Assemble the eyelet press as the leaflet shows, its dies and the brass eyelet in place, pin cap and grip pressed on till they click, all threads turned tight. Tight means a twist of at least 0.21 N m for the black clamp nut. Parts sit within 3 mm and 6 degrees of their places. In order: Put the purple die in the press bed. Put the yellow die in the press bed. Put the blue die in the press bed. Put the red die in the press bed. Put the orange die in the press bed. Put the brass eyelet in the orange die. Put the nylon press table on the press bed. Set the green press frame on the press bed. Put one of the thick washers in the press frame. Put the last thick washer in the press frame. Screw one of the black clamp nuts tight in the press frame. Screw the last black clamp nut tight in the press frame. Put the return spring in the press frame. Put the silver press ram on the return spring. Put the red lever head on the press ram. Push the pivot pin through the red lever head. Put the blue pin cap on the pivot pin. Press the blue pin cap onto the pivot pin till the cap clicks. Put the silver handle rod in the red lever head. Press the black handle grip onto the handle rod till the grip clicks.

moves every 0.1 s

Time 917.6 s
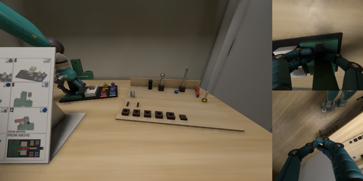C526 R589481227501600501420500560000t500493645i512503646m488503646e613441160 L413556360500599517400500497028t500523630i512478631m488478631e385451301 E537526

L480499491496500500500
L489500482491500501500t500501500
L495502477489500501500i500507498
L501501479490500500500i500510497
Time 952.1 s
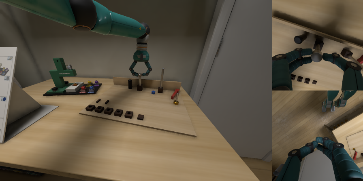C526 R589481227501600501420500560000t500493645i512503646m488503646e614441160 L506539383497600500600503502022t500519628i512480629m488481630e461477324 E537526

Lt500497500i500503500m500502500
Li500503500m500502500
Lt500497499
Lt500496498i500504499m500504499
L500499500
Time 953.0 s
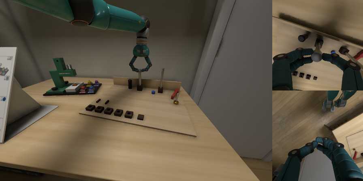C526 R589481227501600501420500560000t500493645i512503646m488503646e614441160 L506530383497600500600503502019t500518629i512482630m488482630e460473325 E537526

L490461500500495500500t500493497i500506498m500506498
L479466501500491499500
L467476502500486499500i500507497
L460483502500483500500
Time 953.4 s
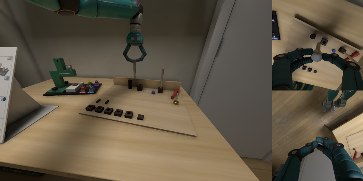C526 R589481227501600501420500560000t500493645i512503646m488503646e614441160 L495517383498600501598502518019t500518629i512482631m488482631e450467327 E537526

L457487501499481500500
L457487502499481500500
L456488502500481500500
L456488502500481500500
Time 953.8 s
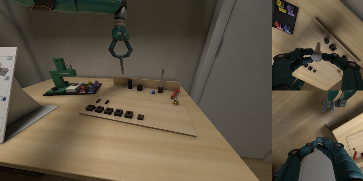C526 R589481227501600501420500560000t500493645i512503646m488503646e614441160 L476512384498600500589502545019t500518629i512482631m488482631e433465327 E537526

L456487502499481500500
L457487502499481500500
L457487501500481500500
L457487501500481500500
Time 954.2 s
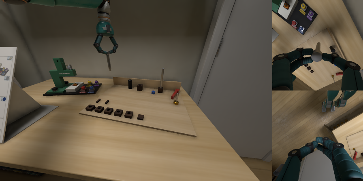C526 R589481227501600501420500560000t500493645i512503646m488503646e614441160 L457507385499600499573502569019t500518629i512482631m488482631e420461324 E537526

L457487502499482500500
L457488502499482500500
L456488502500481501500
L457487502500481501500
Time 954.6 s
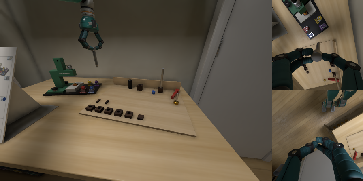C526 R589481227501600501420500560000t500493645i512503646m488503646e614441160 L439502385499600498551503586019t500518629i512482631m488482631e411458320 E537526

L457487502500481500500
L456487502500481500500
L456487502499481501500
L457487502499481501500
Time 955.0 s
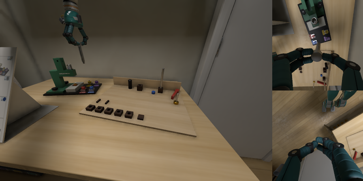C526 R589481227501600501420500560000t500493645i512503646m488503646e614441160 L420496386500600496524503597019t500518629i512482631m488482631e405455317 E537526

L458488501500481501500
L458488501500482501500
L460493502500483501500
L465499502500485501500
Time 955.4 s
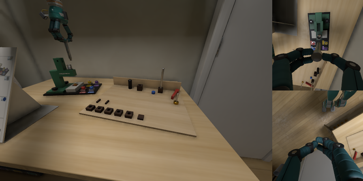C526 R589481227501600501420500560000t500493645i512503646m488503646e614441160 L402493387500600496497504600019t500518629i512482631m488482631e405452316 E537526

L479507501500491501500
L492511500500496500500
L498508500
hold
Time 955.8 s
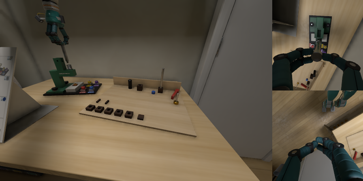C526 R589481227501600501420500560000t500493645i512503646m488503646e614441160 L398496387501600496491504600019t500518629i512482631m488482631e405454316 E537526

hold
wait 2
L500501501
L501503501498500500500
L501504502497500499500
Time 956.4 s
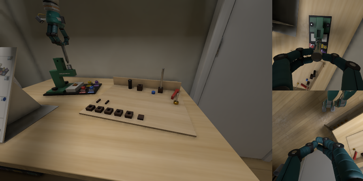C526 R589481227501600501420500560000t500493645i512503646m488503646e614441160 L398497387501600495491505599019t500518629i512482631m488482631e406454318 E537526

L502504501
L501505500499500500500
L499505499
L500505500
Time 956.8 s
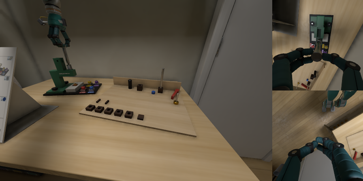C526 R589481227501600501420500560000t500493645i512503646m488503646e614441160 L398499387501600493492507599019t500518629i512482631m488482631e409455319 E537526

L500505500
L501505500
L500505500
L500505500
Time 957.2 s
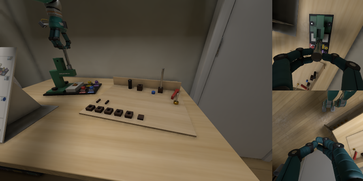C526 R589481227501600501420500560000t500493645i512503646m488503646e614441160 L398502388501600493491507599019t500518629i512482631m488482631e408456319 E537526

L500505500
L500505499
L500505499
L500505500
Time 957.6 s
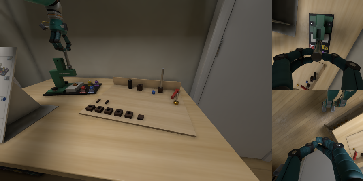C526 R589481227501600501420500560000t500493645i512503646m488503646e614441160 L398504387501600493491507599019t500518629i512482631m488482631e407457318 E537526

L500505500
L500505500
L500505500
L500505500
